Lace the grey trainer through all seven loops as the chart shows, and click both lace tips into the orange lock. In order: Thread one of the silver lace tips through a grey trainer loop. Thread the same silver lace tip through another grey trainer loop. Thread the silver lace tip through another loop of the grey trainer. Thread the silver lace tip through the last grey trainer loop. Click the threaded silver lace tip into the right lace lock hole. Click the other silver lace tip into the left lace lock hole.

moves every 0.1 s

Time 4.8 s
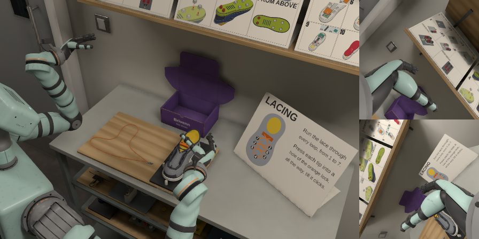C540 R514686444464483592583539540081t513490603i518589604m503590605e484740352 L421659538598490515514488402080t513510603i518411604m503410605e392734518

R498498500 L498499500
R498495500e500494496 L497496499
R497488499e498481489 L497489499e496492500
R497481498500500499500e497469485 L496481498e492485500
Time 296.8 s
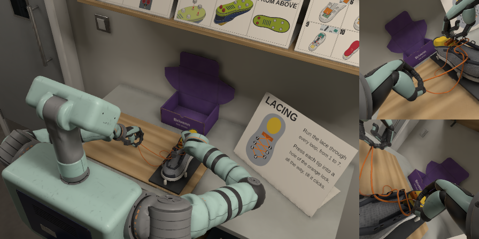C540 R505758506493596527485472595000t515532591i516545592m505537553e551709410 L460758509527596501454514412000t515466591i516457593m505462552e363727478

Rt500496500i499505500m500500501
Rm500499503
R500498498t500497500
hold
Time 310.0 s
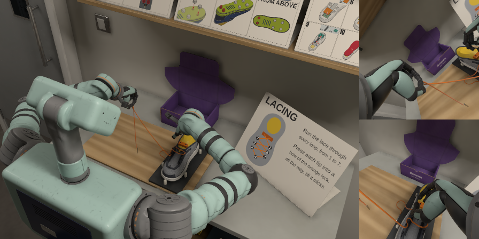C540 R496745507448585508547521586003t515528590i515551592m505536562e546704418 L454719521507599513451514414000t515466591i516457593m505462552e368701494

hold
hold
hold
hold
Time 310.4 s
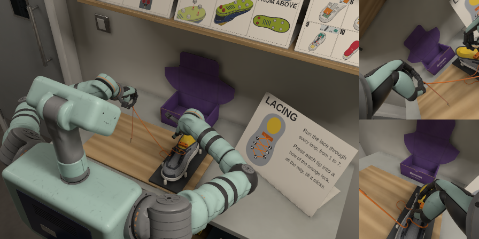C540 R496745507448585508547521586003t515528590i515551592m505536562e546704418 L454719521507599512451514414000t515466591i516457593m505462552e368701494

hold
hold
hold
hold
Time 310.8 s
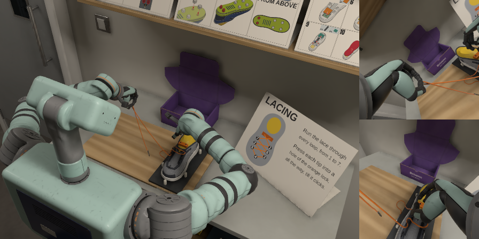C540 R496745507448585508547521586003t515528590i515551592m505536562e546704418 L454719521507599513451514414000t515466591i516457593m505462552e368701494

hold
hold
hold
hold
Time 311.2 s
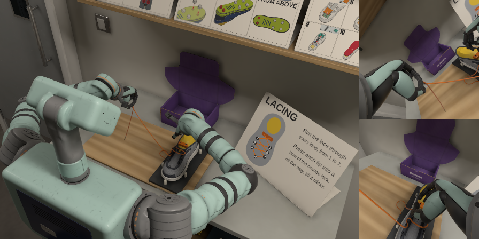C540 R496745507448585508547521586003t515528590i515551592m505536562e546704418 L454719521507599512451514414000t515466591i516457593m505462552e368701494

hold
hold
hold
hold
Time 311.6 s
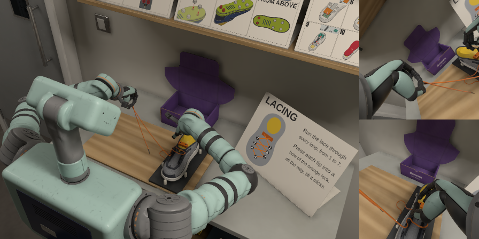C540 R496745507448585508547521586003t515528590i515551592m505536562e546704418 L454719521507599512451514414000t515466591i516457593m505462552e368701494

hold
hold
hold
hold
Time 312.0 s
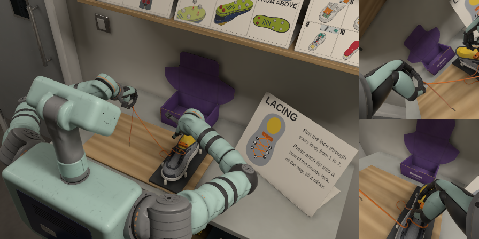C540 R496745507448585508547521586003t515528590i515551592m505536562e546704418 L454719521507599512451514414000t515466591i516457593m505462552e368701494

hold
hold
hold
hold
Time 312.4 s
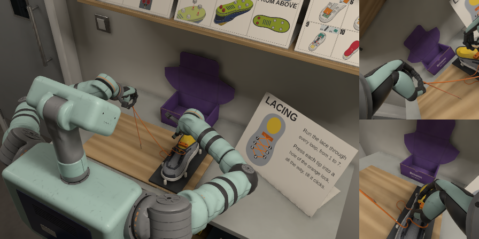C540 R496745507448585508547521586003t515528590i515551592m505536562e546704418 L454719521507599512451514414000t515466591i516457593m505462552e368701494

hold
hold
hold
hold
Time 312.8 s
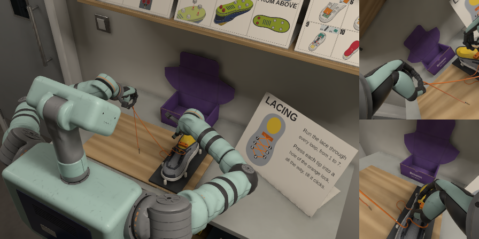C540 R496745507448585508547521586003t515528590i515551592m505536562e546704418 L454719521507599512451514414000t515466591i516457593m505462552e368701494

hold
hold
hold
hold
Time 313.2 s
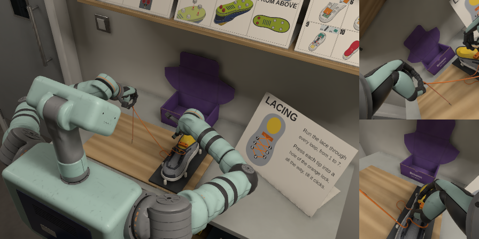C540 R496745507448585508547521586003t515528590i515551592m505536562e546704418 L454719521507599512451514414000t515466591i516457593m505462552e368701494

hold
hold
hold
hold
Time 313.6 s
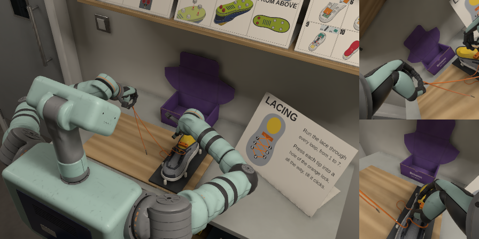C540 R496745507448585508547521586003t515528590i515551592m505536562e546704418 L454719521507599512451514414000t515466591i516457593m505462552e368701494

hold
hold
hold
L505501496
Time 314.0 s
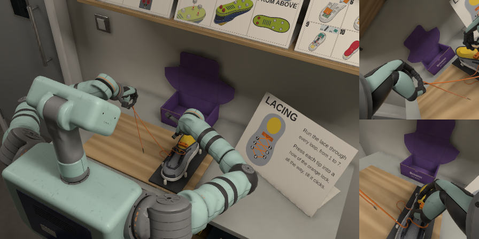C540 R496745507448585508547521586003t515528590i515551592m505536562e546704418 L454719521507599513451514414000t515466591i516457593m505462552e368701494

L509505494
L512508492
L513509491
L511508492
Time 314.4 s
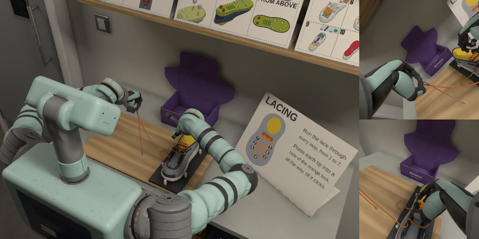C540 R496745507448585508547521586003t515528590i515551592m505536562e546704418 L459723519507599513451514414000t515466591i516457593m505462552e373704494

L509507493
L507506495
L505506496
R500499499 L503505497
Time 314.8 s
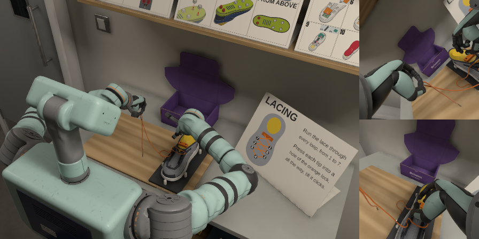C540 R496745507448585508547521586003t515528590i515551592m505536562e546704418 L462726517507599513451514414000t515466591i516457593m505462552e376707494

L502504497
L501503497
L501501498
hold
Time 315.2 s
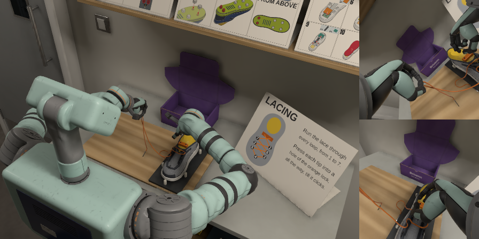C540 R497745507448585508547521586003t515528590i515551592m505536562e546704418 L463728516507599512451514414000t515466591i516457593m505462552e377708494

hold
hold
hold
hold
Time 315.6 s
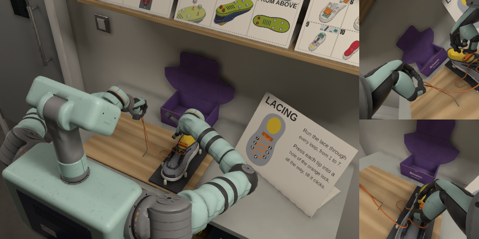C540 R497745507448585508547521586003t515528590i515551592m505536562e546704418 L463728516507599512451514414000t515466591i516457593m505462552e377708494

hold
hold
L499499499
L497500500
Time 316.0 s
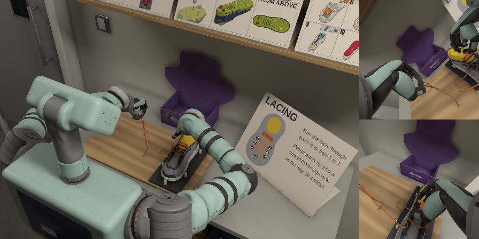C540 R497745507448585508547521586003t515528590i515551592m505536562e546704418 L463728517507599513451514414000t515466591i516457593m505462552e376708494

L493502502
L489505504
L485508506
L483510507
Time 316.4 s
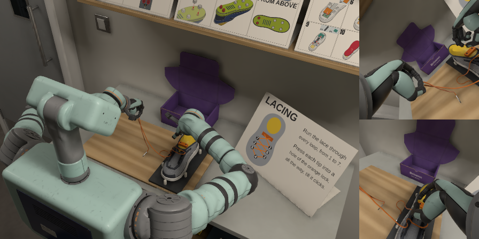C540 R497745507447585508547521586003t515528590i515551592m505536562e546704418 L459730518507599512451514414000t515466591i516457593m505462552e371709492

L483511506
L483512506499500497500
L482514506497500494500
L481517505495500491500
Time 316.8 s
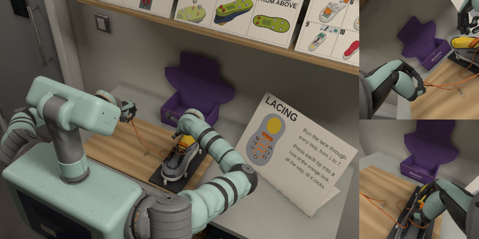C540 R497745507447585508547521586003t515528590i515551592m505536562e546704418 L451737522512599510452514413000t515466591i516457593m505462552e361710488

L481518505494500489500
L483515504494500489500
L487511503495500491500
L493505501
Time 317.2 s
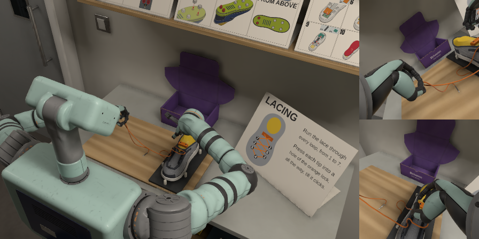C540 R496745507448585508547521586003t515528590i515551592m505536562e546704418 L444745524527596501454514412000t515466591i516457593m505462552e350712480

L498500500
L501499499500500500500
hold
hold
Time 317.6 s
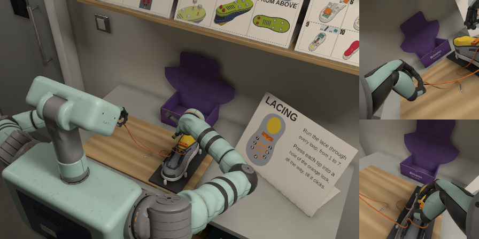C540 R497745508447585508547521586003t515528590i515551592m505536562e546704418 L443745524528596501454514412000t515466591i516457593m505462552e350712480

hold
hold
hold
L501499498
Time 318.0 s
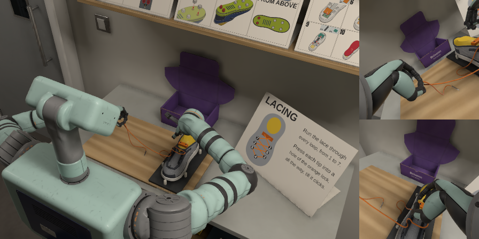C540 R496745508448585508547521586003t515528590i515551592m505536562e546704418 L443745524528596501454514412000t515466591i516457593m505462552e350712480

hold
hold
hold
hold
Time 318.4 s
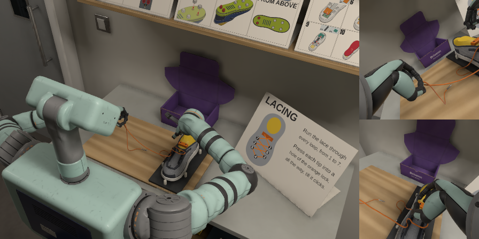C540 R496745508448585508547521586003t515528590i515551592m505536562e546704418 L443745524528596501454514412000t515466591i516457593m505462552e350712480

hold
hold
hold
hold
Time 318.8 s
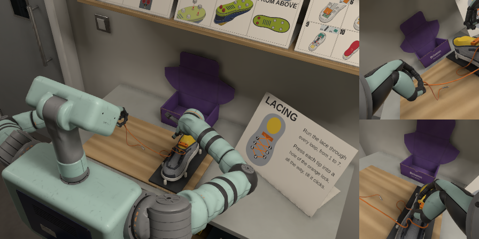C540 R496745508448585508547521586003t515528590i515551592m505536562e546704418 L443745524528596501454514412000t515466591i516457593m505462552e350712480

hold
hold
hold
hold
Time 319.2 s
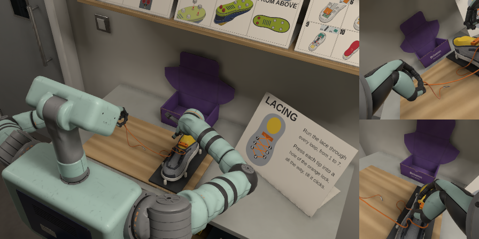C540 R496745508448585508547521586003t515528590i515551592m505536562e546704418 L443745524528596501454514412000t515466591i516457593m505462552e350712480

hold
hold
hold
hold
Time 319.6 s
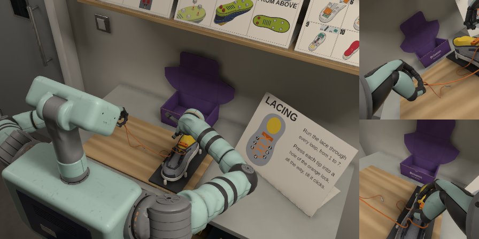C540 R496745508448585508547521586003t515528590i515551592m505536562e546704418 L443745524528596501454514412000t515466591i516457593m505462552e350712480

hold
hold
hold
hold
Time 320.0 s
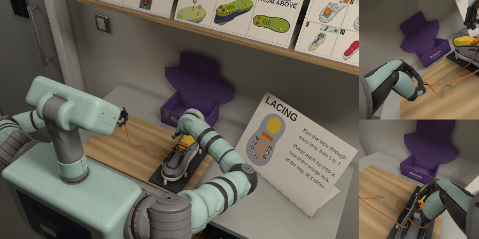C540 R496745508448585508547521586003t515528590i515551592m505536562e546704418 L443745524528596501454514412000t515466591i516457593m505462552e350712480

hold
hold
hold
hold
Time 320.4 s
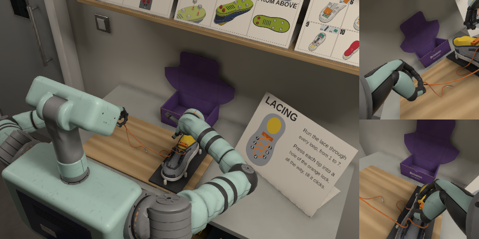C540 R496745508448585508547521586003t515528590i515551592m505536562e546704418 L443745524528596501454514412000t515466591i516457593m505462552e350712480

hold
hold
hold
hold
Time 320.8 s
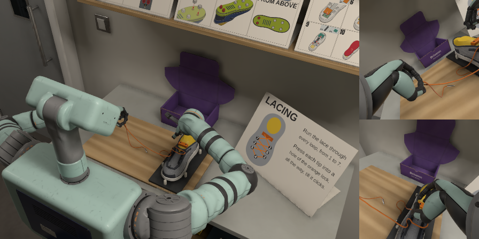C540 R496745508448585508547521586003t515528590i515551592m505536562e546704418 L443745524528596501454514412000t515466591i516457593m505462552e350712480

hold
hold
hold
hold
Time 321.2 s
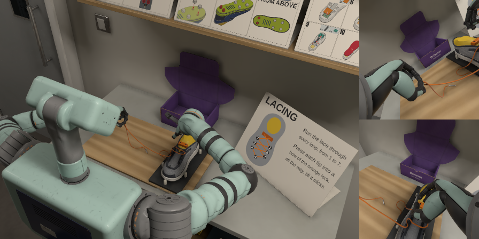C540 R496745508448585508547521586003t515528590i515551592m505536562e546704418 L443745524528596501454514412000t515466591i516457593m505462552e350712480

hold
hold
hold
hold
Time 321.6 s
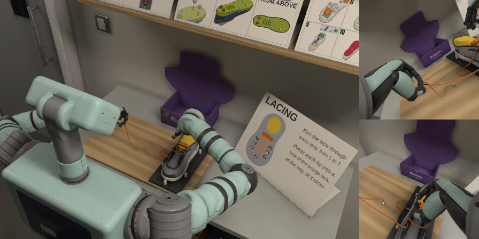C540 R496745508448585508547521586003t515528590i515551592m505536562e546704418 L443745524528596501454514412000t515466591i516457593m505462552e350712480

hold
hold
L497506495
L493515491
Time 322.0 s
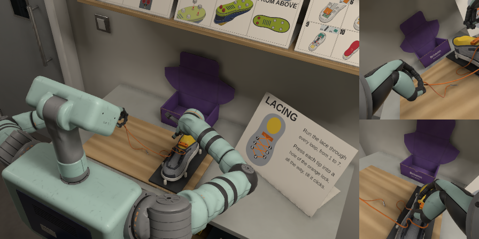C540 R496745508448585508547521586003t515528590i515551592m505536562e546704418 L443747523528596501454514412000t515466591i516457593m505462552e349713479

L489521489
L488524487
L489525486
L491525486
